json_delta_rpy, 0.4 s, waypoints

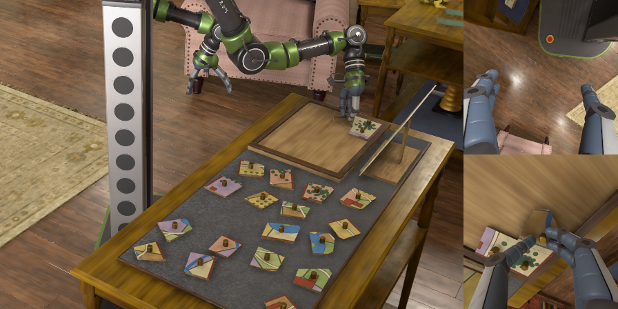R 581 -89 836, 0 0 -100, -21 98 0, 15, tips 0 -16 146, 12 16 147, -12 16 147. L 128 221 738, 16 0 -99, -99 0 -16, 126, tips 0 75 145, 12 -74 147, -12 -74 147. Base. Camera 217 -2001 1826, 0 85 -52, 100 3 6

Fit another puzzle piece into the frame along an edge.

{"right": {"position": {"x": -4.7, "y": -5.3, "z": 24.3}, "thumb": {"thumb_x": 0.0, "thumb_y": -0.1, "thumb_z": 0.0}, "index": {"index_x": 0.0, "index_y": 0.6, "index_z": 0.0}, "middle": {"middle_x": 0.0, "middle_y": 0.6, "middle_z": -0.1}}, "left": {"position": {"x": 0.1, "y": 0.1, "z": -0.1}}, "base": {"forward": -0.1, "left": -0.2, "turn_left": 0.0}}
